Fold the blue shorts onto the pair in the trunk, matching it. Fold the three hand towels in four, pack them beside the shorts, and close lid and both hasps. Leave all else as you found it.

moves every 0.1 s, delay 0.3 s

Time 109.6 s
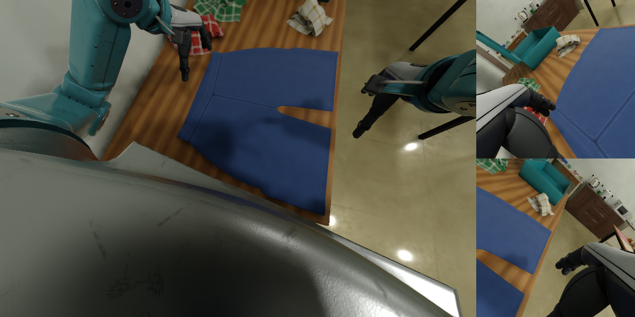C570 R567574305500600500542500591096t515488623i521606624m504606625e620538247 L473579347500600500458500409096t515512623i521394624m504394625e411579308 E525571

hold
E499490
E495464
E491431
E487404
E486393
E487404
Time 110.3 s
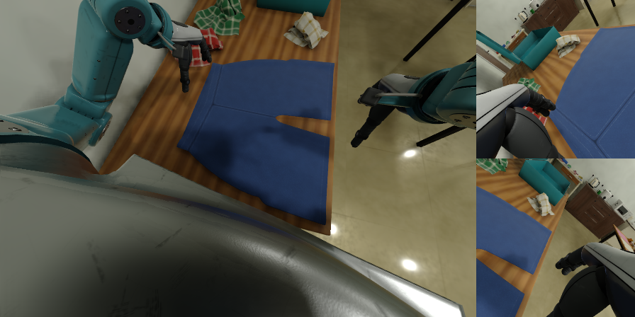C565 R566575304500600500541500591096t515488623i521606624m504606625e619539247 L472580345500600500459500409096t515512623i521394624m504394625e410580306 E524566

E491433
hold
hold
hold
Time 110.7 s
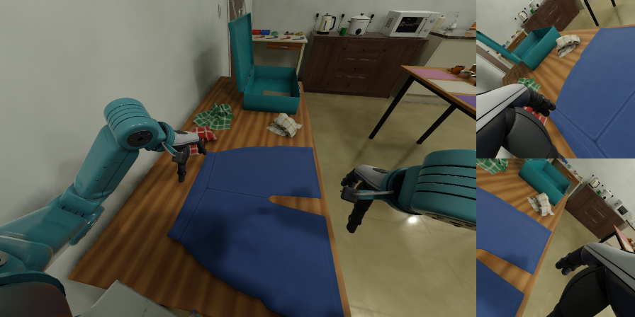C541 R562582301500600500535500594096t515488623i521606624m504606625e619547247 L466588336500600500465500406096t515512623i521394624m504394625e406587293 E521542

hold
hold
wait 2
E491500
E469500
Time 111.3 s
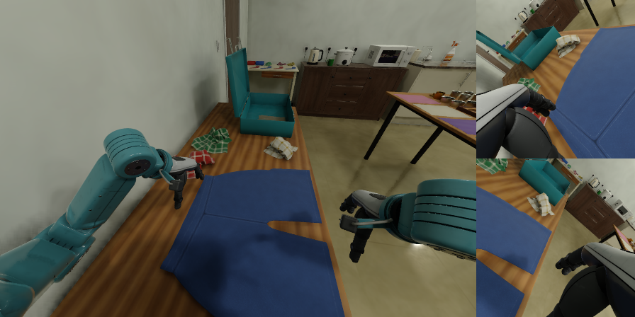C536 R561584301500600500534500594096t515488623i521606624m504606625e619548247 L464589335500600500466500406096t515512623i521394624m504394625e406589291 E520537

E438500
E406500
E378500
E358500
E347500
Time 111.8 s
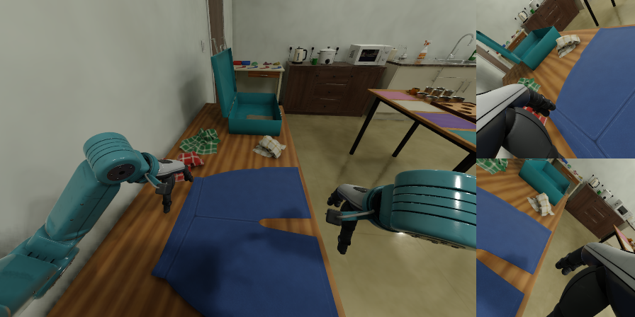C536 R553584307500600500524500597096t515488623i521606624m504606625e616548260 L453589330500600500476500403096t515512623i521394624m504394625e399589280 E514537

E347500
E358500
E378500
E406500
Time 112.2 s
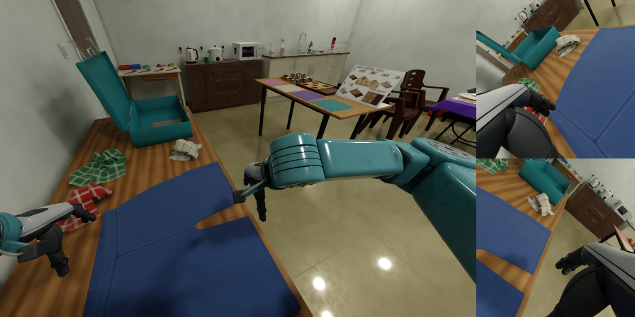C536 R502584323500600500467500595096t515488623i521606624m504606625e581548317 L406589289500600500533500405096t515512623i521394624m504394625e387589218 E481537

E440500
hold
hold
hold
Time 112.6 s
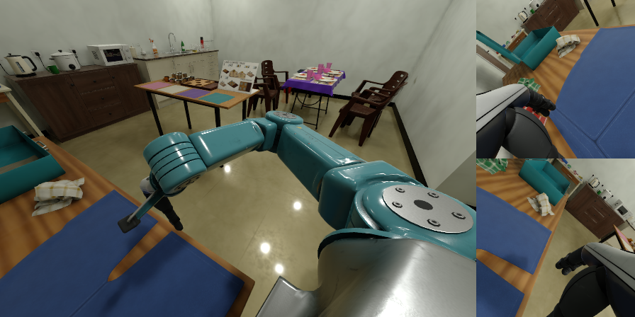C536 R451584310500600500422500562096t515488623i521606624m504606625e521548347 L388589229500600500578500438096t515512623i521394624m504394625e411589159 E449537

hold
hold
hold
hold
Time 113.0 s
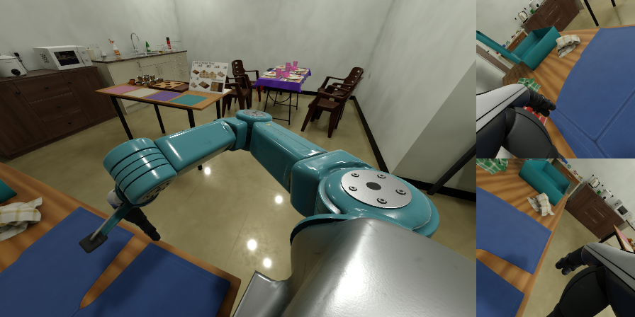C536 R443584304500600500416500554096t515488623i521606624m504606625e508548348 L389589217500600500584500446096t515512623i521394624m504394625e418589150 E443537

R500497500 L500497500
R500492500e501503497 L500492500e500490498
R501485500e502501494 L501485500e502481496
R501479499e503495492 L501478499e503475496
R501474499e502490492 L501474499e502473498
R500472500e502487492 L500472500e500472499
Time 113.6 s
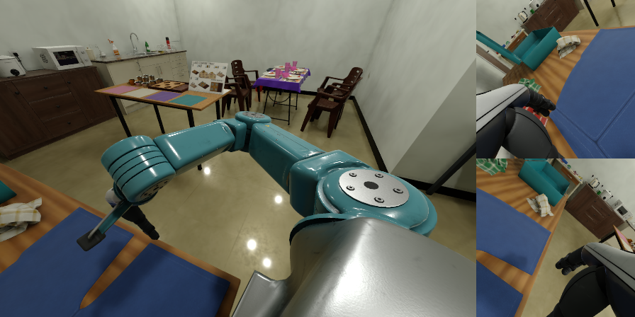C536 R443583305500600500416500554096t515488623i521606624m504606625e508550348 L388589218500600500584500446096t515512623i521394624m504394625e418589151 E443537

R500475500e503486493 L500475500e501474498
R500478500500500501500e503486494 L500478500e503476498
R500479500e504486494 L500479500e504477498
R500479500e503484494 L500479501e504477498
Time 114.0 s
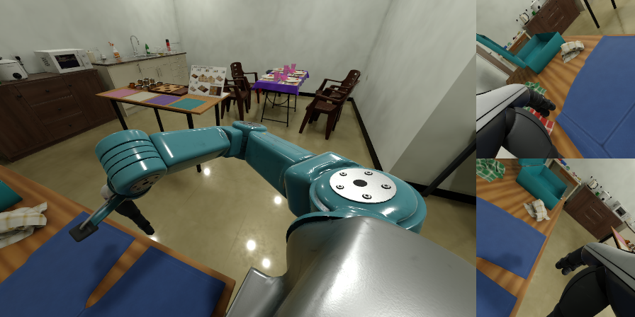C536 R439582307500600500416500554096t515488623i521606624m504606625e505556347 L385587220500600500584500446096t515512623i521394624m504394625e414588152 E443537

R500478500e502484494 L500478501e503476498
R500479500e502485494 L500479500e503477498
R500481500e502485494 L499480500e504478498
R500480500e502486494 L500480500e504478498
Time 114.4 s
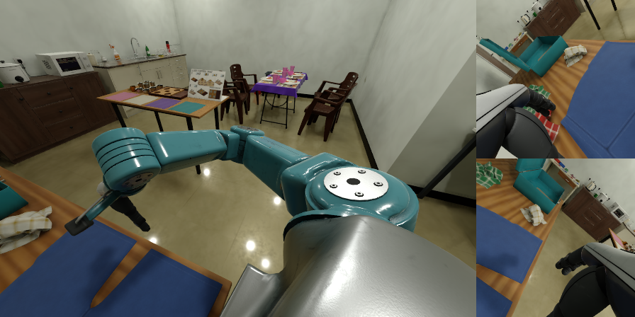C536 R436582309499600500416500554096t515488623i521606624m504606625e504559347 L382588222500600500584500446096t515512623i521394624m504394625e413587154 E443537

R500479500e501486493 L500479500e503477498
R499480500e501488493 L500480500e503477498
R499484501e502490492 L499483500e504479497
R500489500500500499500e502495492 L499489500e505483496
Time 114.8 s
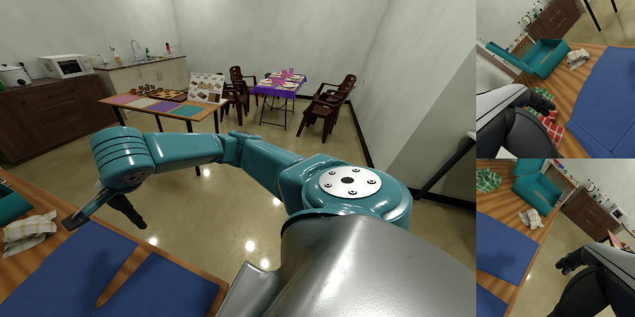C536 R434582310499600500416500554096t515488623i521606624m504606625e502562346 L379588223500600500584500446096t515512623i521394624m504394625e411586155 E443537

R500495500e501501494
Re500504497
R499501501
hold
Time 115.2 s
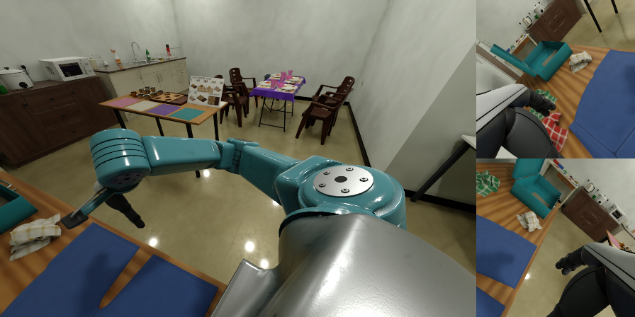C536 R432584311500600500416500554096t515488623i521606624m504606625e501567344 L377590225500600500584500446096t515512623i521394624m504394625e411586155 E443537

hold
E502500
E516503
E544509
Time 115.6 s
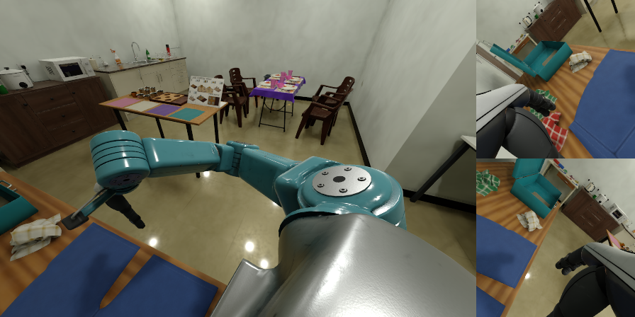C536 R431585312500600500416500554096t515488623i521606624m504606625e501568343 L377590225500600500584500446096t515512623i521394624m504394625e411585154 E443537

E578516
E609522
E629526
E637527
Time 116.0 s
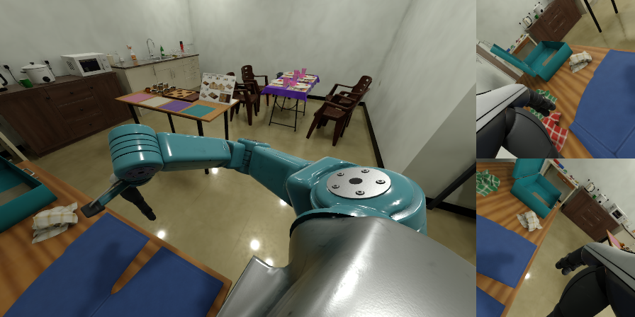C537 R440584319500600500422500562096t515488623i521606624m504606625e513567343 L377590238500600500578500438096t515512623i521394624m504394625e404585164 E449538

E631526
E611522
E580516
hold
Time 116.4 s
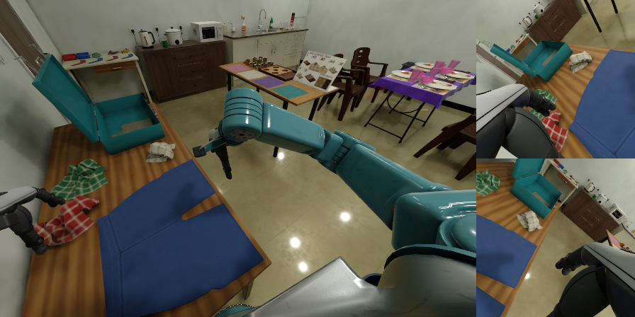C544 R495582338500600500465500594096t515488623i521606624m504606625e570565321 L400588301500600500535500406096t515512623i521394624m504394625e384582225 E480545

hold
hold
hold
hold
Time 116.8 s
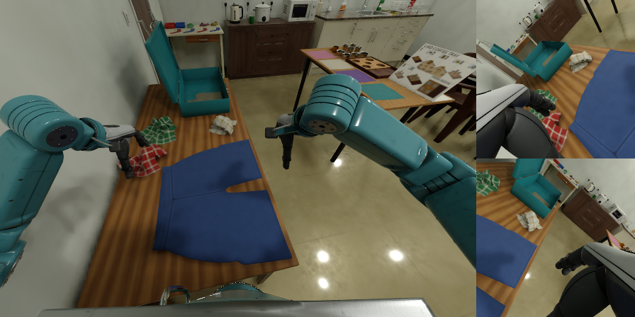C547 R531581334500600500498500600096t515488623i521606624m504606625e596564293 L429586331500600500502500400096t515512623i521394624m504394625e389581264 E499549

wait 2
B499498501
B493492504
B485483510
B477473516
B470464520
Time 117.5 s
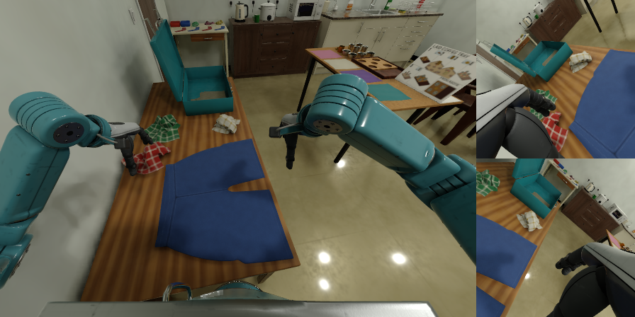C548 R533581334500600500500500600096t515488623i521606624m504606625e597564292 L430586332500600500500500400096t515512623i521394624m504394625e390581266 E500549

B465457523
B462453526
B460451527
B461452526
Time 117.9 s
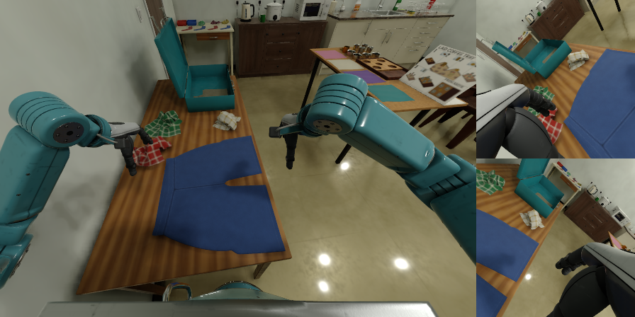C548 R533581334500600500500500600096t515488623i521606624m504606625e597564292 L430586332500600500500500400096t515512623i521394624m504394625e390581266 E500549

B464456524
B469462522
B475470517
B483480512
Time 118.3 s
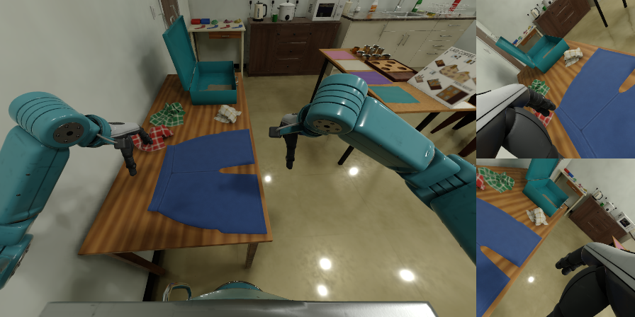C548 R533581334500600500500500600096t515488623i521606624m504606625e597564293 L430586332500600500500500400096t515512623i521394624m504394625e389581266 E500549

B492490506
hold
B501499500
B500498501
